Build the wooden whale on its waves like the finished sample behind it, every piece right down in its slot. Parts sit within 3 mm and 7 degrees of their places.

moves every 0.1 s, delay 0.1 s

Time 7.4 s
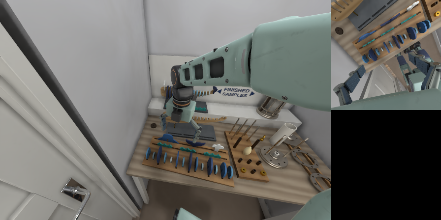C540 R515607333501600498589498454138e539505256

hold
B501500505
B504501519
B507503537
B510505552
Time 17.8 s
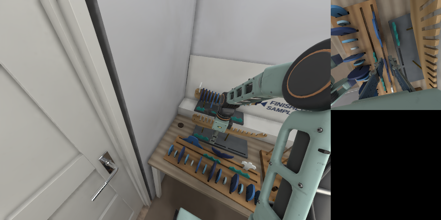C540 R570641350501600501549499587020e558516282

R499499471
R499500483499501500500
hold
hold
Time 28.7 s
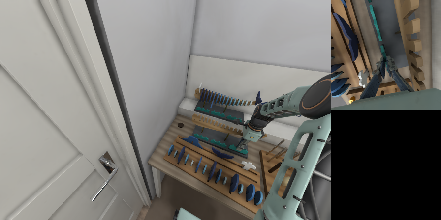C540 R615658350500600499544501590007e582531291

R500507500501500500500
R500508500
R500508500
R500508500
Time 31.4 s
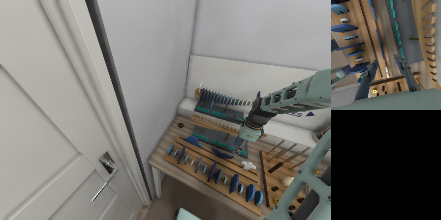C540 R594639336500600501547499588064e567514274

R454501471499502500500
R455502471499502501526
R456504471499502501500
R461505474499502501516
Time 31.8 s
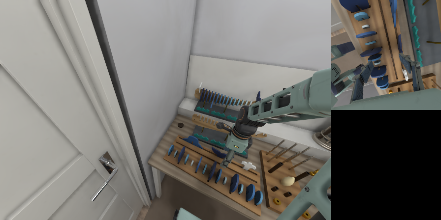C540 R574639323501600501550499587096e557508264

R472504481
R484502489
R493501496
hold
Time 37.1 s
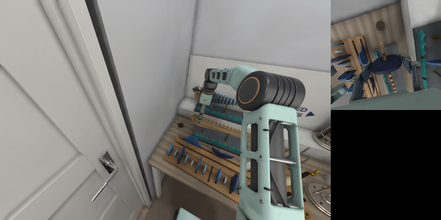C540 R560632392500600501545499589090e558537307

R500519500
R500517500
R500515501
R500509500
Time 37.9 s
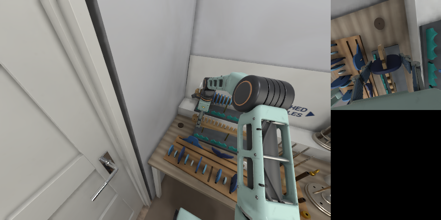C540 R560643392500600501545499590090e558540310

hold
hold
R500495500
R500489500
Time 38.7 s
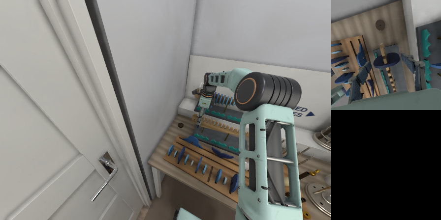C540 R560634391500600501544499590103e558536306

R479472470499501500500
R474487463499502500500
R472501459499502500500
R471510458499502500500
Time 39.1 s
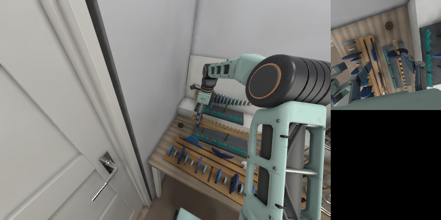C540 R552622379500600501546499589103e554524295

R472516459499502500500
R473519460499502500500
R473520461
R473521461499502500500
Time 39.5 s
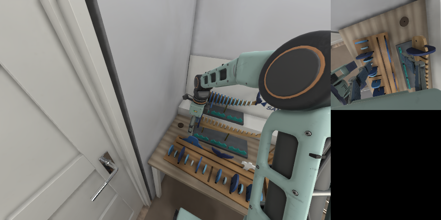C540 R540628361500600501549499587103e549515283

R474522462
R475522464499502500500
R480519470
R487515481
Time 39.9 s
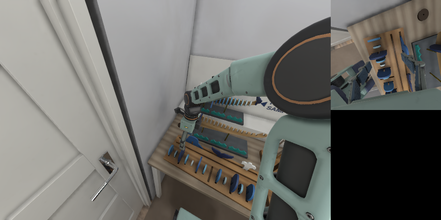C540 R528637345501600500551499586103e544512277

R494510491
R498504497
hold
R500500500
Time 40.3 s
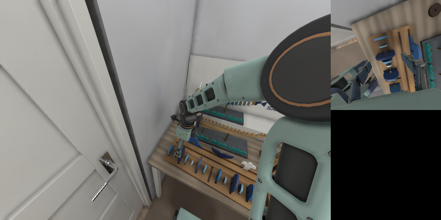C540 R525642339501600500551500586103e543512277

hold
R500504500
R500512500
R500524499
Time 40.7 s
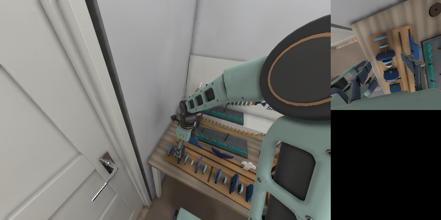C540 R525643340500600500551500586103e543512278

R499536499
R499538500
R500531500501501501500
R500519500501501501478
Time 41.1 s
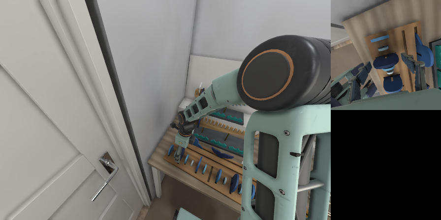C540 R524657339500600499551500586103e542517287

R500508499
hold
R500500500
hold
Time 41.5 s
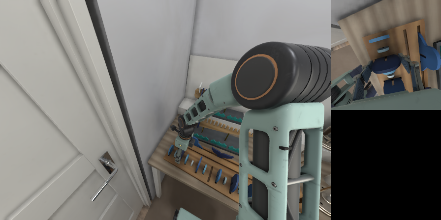C540 R524661339500600500552500585086e542519290

R500499500
R500494500500500500492
R500487500
R502475503
R506462508
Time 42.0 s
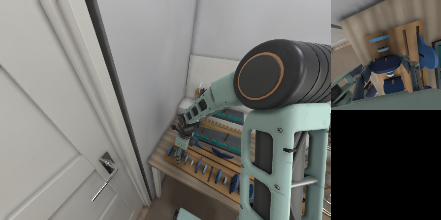C540 R524658339500600500552500585086e542518288

R512455514500499500500
R517456520
R521461526499499500500
R525465531499499499500
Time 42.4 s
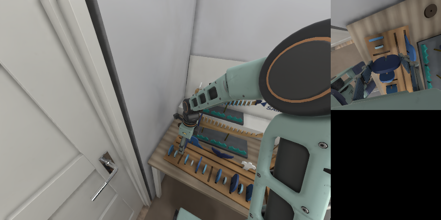C540 R529640345500600501551500586086e546513279

R528469534500498499500
R529473536
R531477537500498500500
R532479538500498500500
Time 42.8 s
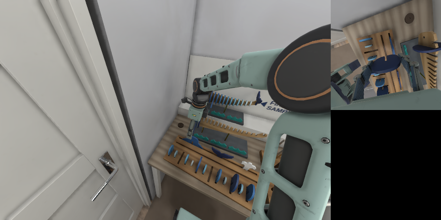C540 R540626359500600500549500587086e550514282

R532481539501498500500
R532482539
R532484540501498499500
R531489538
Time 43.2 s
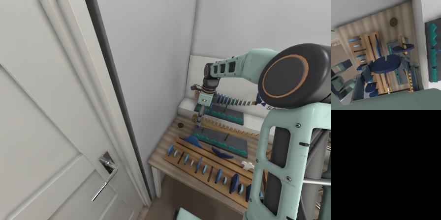C540 R554617376500600499547501588086e555521292

R525495531501499500500
R516503521501499500500
R508505511
hold
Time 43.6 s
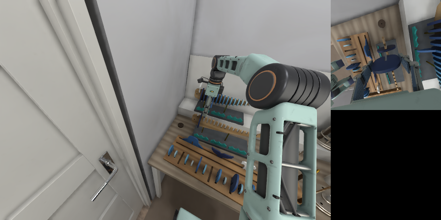C540 R565615389500600499545501589086e560531302

hold
R500500499
hold
R500503500
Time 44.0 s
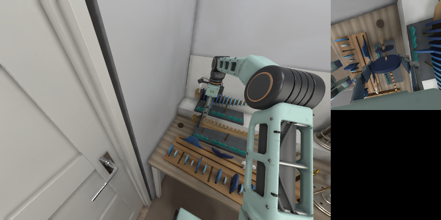C540 R565616390500600500545500590086e560532302

R500508499
R500514499500500501500
R500518500
R500519500
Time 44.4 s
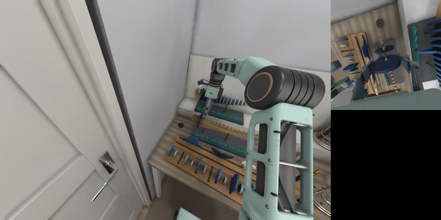C540 R566619389500600500545500590086e560532303

R500519500
R500519500
R500519500
R500519500e497504504
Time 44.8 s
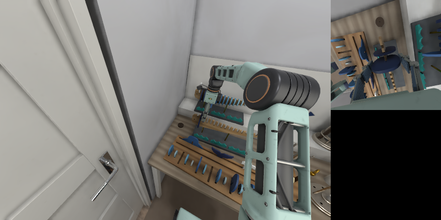C540 R565628389499600500545500590086e561534304

R500520500
R500519500501500500500
R500519500
R500518500
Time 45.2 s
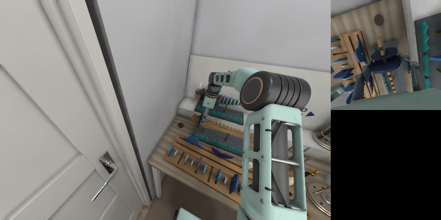C540 R565636389499600500545500590086e560536306

R500516500
R500511500
hold
hold
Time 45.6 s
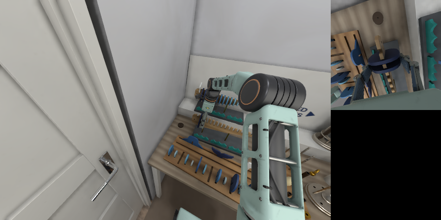C540 R566643389499600501545500590086e561538308

R500502500500500500512
hold
hold
hold
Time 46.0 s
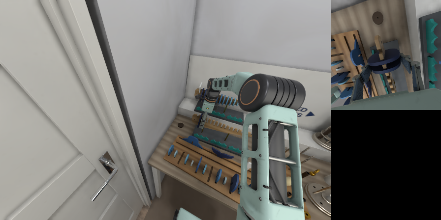C540 R566643389499600501545500589095e561538308

R499498500
R499492500
R500483500
R501469497
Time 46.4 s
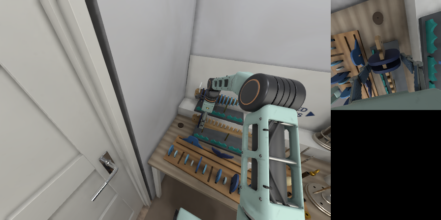C540 R565642389499600501545500590098e561538307

R502459492
R504460480
R508470467499501500500
R511482456499502500500
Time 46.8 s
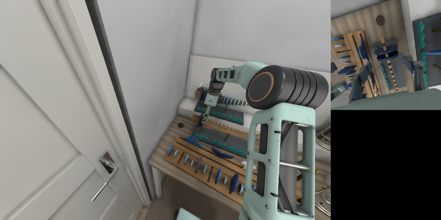C540 R566627385499600501545499590098e560530300

R511492450
R511501449499501500500
R511506449
R512510449499501500500
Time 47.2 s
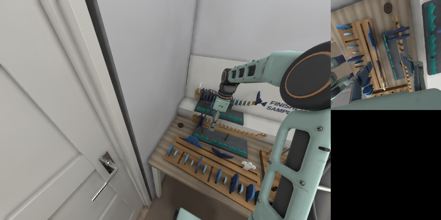C540 R571622365500600501546499589098e560517284

R511511450499502500500
R511514450
R511515451499501500500
R511516452499502500500
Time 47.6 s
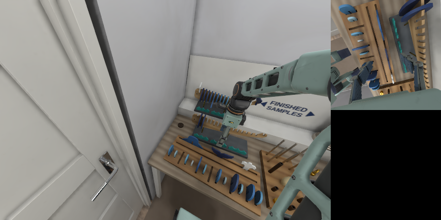C540 R576627343500600501548499588098e559510270

R511517451
R511518452499501500500
R511519452499501500500
R510519454
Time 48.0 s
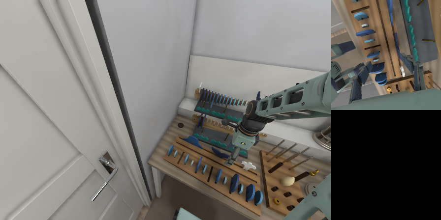C540 R581635322500600501550499587098e557506260

R509517457499501499500
R507513468
R505509479499501500500
hold
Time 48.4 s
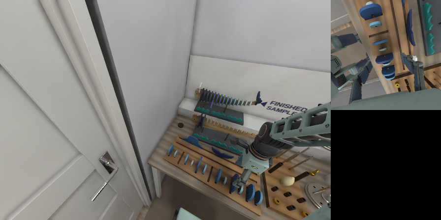C540 R585642305500600501551499586098e556505255

R501501497
hold
hold
R500507500
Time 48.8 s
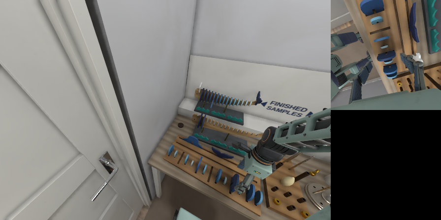C540 R586643302500600500551500586098e556505254

R500516500
R501529500
R502537500
R502533500
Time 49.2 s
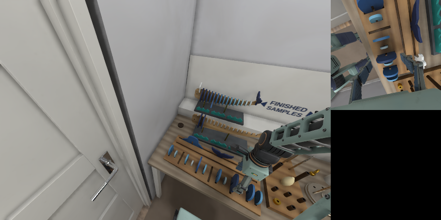C540 R586650302500600500551501586098e561507260

R501524500501500499478
R500512500
hold
R500501500
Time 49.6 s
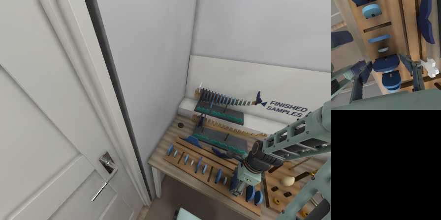C540 R587661302500600500551500586088e567511269

R500500500
R500499500
R500497500500500500492
R500490500
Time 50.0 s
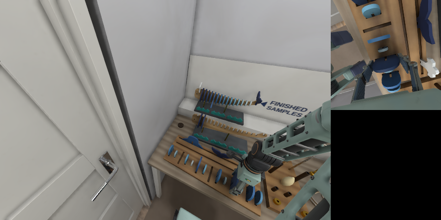C540 R587661302500600500551500586082e567511269

R500482501
R498469509
R496460520
R495460531499499500500
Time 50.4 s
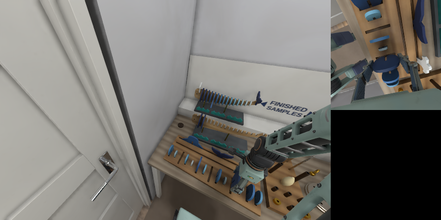C540 R586653303501600501551499586082e562508262

R493465540
R492471547500499501500
R491475550500498501500
R491479551
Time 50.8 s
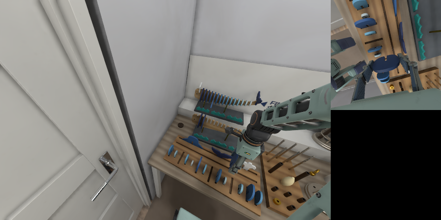C540 R583637319501600500550500586082e557507261

R491480552501499500500
R491482552501498500500
R491483552
R491484553501499500500
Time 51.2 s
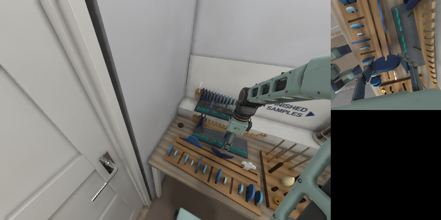C540 R579628341500600499548501588082e560510270

R491484553501499500500
R491484553501498500500
R490485553
R490487552501499499500
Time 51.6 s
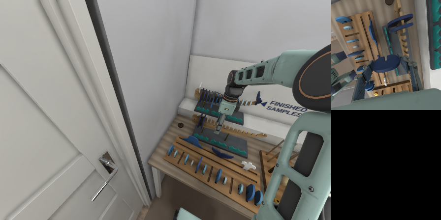C540 R575621364500600499546501589082e562518284

R491489550501498499500
R494494538
R497499524
R499500511
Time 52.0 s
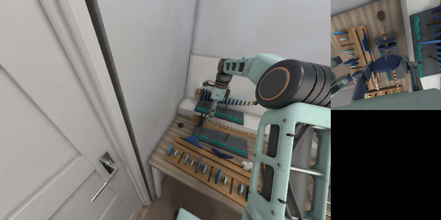C540 R571617384501600499544501590082e561529298

hold
hold
R500499500
R500501500
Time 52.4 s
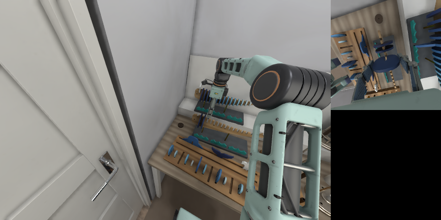C540 R571617387501600500545500590082e561530301

R500506500
R500511500501500501500
R500515500
R500516500
